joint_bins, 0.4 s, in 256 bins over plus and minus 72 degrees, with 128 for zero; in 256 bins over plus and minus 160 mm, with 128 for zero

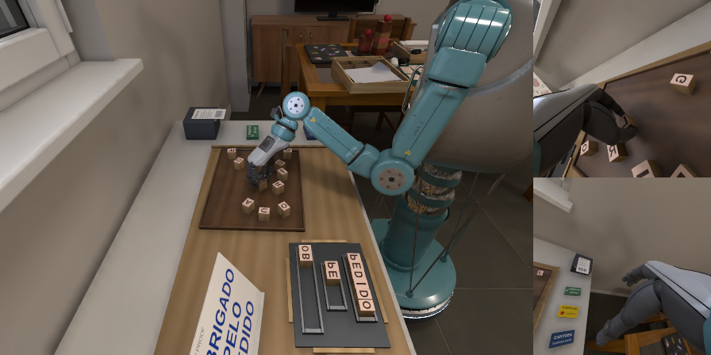R joints 131 0 -84 81 -96 95 -99, 477 74 448, 0 0 -100, 100 0 0, 96, tips 15 -12 123, 21 106 124, 4 106 125. L joints 12 12 8 115 -22 -102 56, 421 419 44, 0 0 -100, -32 -95 0, 11, tips 15 -29 124, 15 -67 126, 7 -43 74. Torso joints 281. Base. Camera 83 921 555, 42 -65 -64, -84 -54 -1

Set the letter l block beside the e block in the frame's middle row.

128 128 128 128 128 128 128 255 128 128 128 128 128 128 128 128 128 125 133 137 145 137 119 113 0 128 125 127 129 131 126 128 128 124 127 128 128 128
